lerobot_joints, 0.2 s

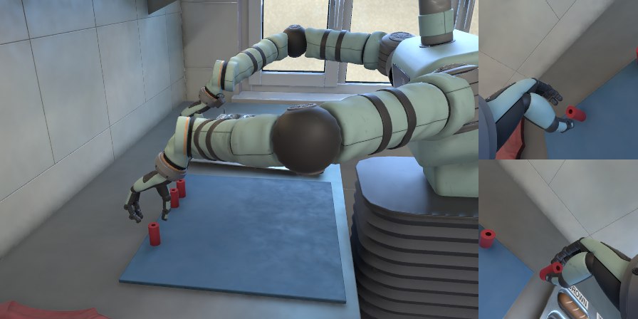R joints 99 48 -88 86 80 -70 91, 651 -113 879, 0 0 -100, 100 0 0, 17, tips 13 24 105, 18 52 106, 3 53 105. L joints 84 62 -80 91 73 -66 86, 643 240 836, -1 -1 -100, -99 -11 1, 40, tips 12 -13 105, 17 -66 106, 3 -66 106. Torso joints 177. Base. Camera 339 942 1270, 15 -91 -39, -99 -16 -1
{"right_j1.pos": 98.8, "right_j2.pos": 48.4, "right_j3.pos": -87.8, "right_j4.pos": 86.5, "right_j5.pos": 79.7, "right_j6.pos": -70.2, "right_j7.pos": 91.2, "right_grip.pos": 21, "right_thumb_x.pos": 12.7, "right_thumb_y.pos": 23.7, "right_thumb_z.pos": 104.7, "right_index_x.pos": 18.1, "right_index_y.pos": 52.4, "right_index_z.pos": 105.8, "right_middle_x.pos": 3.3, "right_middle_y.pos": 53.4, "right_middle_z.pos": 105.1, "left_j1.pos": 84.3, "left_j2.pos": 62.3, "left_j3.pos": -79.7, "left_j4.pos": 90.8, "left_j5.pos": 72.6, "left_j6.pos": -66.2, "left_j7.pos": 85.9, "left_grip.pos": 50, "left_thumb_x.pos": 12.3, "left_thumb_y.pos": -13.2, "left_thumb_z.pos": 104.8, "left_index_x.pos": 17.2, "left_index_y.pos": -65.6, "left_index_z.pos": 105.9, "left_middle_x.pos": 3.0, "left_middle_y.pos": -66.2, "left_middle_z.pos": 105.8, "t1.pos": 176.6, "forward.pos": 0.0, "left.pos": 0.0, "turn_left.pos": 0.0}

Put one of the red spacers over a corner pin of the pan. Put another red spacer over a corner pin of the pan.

{"right_j1.pos": 98.8, "right_j2.pos": 48.4, "right_j3.pos": -87.7, "right_j4.pos": 86.4, "right_j5.pos": 79.7, "right_j6.pos": -70.2, "right_j7.pos": 91.1, "right_grip.pos": 2, "right_thumb_x.pos": 12.9, "right_thumb_y.pos": 28.6, "right_thumb_z.pos": 103.8, "right_index_x.pos": 17.8, "right_index_y.pos": 49.2, "right_index_z.pos": 104.5, "right_middle_x.pos": 3.3, "right_middle_y.pos": 52.2, "right_middle_z.pos": 104.7, "left_j1.pos": 83.2, "left_j2.pos": 62.2, "left_j3.pos": -79.1, "left_j4.pos": 89.7, "left_j5.pos": 72.2, "left_j6.pos": -61.4, "left_j7.pos": 78.1, "left_grip.pos": 47, "left_thumb_x.pos": 12.3, "left_thumb_y.pos": -14.2, "left_thumb_z.pos": 104.8, "left_index_x.pos": 18.2, "left_index_y.pos": -64.6, "left_index_z.pos": 105.9, "left_middle_x.pos": 3.0, "left_middle_y.pos": -64.2, "left_middle_z.pos": 105.8, "t1.pos": 176.6, "forward.pos": -0.1, "left.pos": -0.1, "turn_left.pos": 0.0}
